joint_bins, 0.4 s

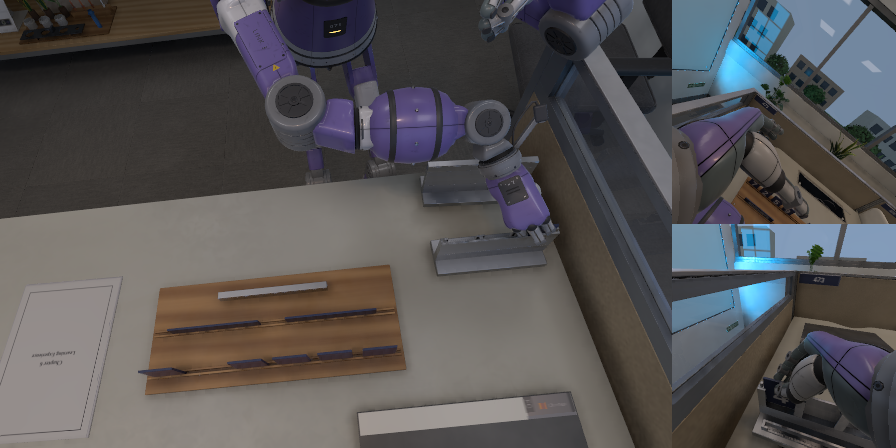R joints 107 -7 -88 72 28 -63 108, 591 250 113, 15 50 -85, 99 -14 9, 0, tips 15 39 124, 24 54 125, 6 53 125, -10 43 56. L joints 113 29 -25 131 55 -105 124, 473 45 505, 41 -85 -34, -89 -45 7, 96, tips 15 12 123, 21 -106 124, 4 -106 125, -13 -107 122. Torso joints 341. Base. Camera 831 -124 729, -47 4 -88, 20 98 -7

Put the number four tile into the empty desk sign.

127 128 128 128 127 128 128 0 127 126 129 128 129 129 128 128 128 128 128 128 128 128 128 128 128 128 128 255 128 128 128 128 128 128 128 128 128 128 128 128 128 128 128 128
